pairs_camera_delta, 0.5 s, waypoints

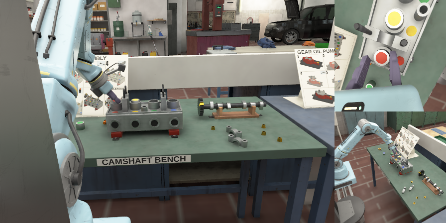R -188 -44 911, 51 65 56, 54 27 -80, 43. Base. Camera 395, -2 -94 -34

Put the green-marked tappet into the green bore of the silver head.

position x=-16 y=-45 z=-15 rotation rx=-0.4 ry=-3.6 rz=-0.8 grip=+4 | base forward=+0 left=+0 turn_left=+0.0
